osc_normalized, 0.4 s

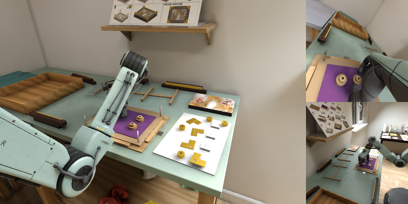R 589 128 20, -4 2 -100, 44 90 0, 25, tips 22 26 129, 22 87 131, 8 53 88, -13 48 79. Base. Camera 104 -343 411, 76 47 -46, 51 -86 -3

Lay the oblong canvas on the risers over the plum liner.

[0.140, -0.159, 0.281, -0.021, -0.034, -0.132, 0.57, 0.000, 0.000, 0.000, 0.000, 0.000, 0.000, 0.000, 0.000, 0.000, 0.000, 0.000, 0.000, 0.000, 0.000, 0.000]
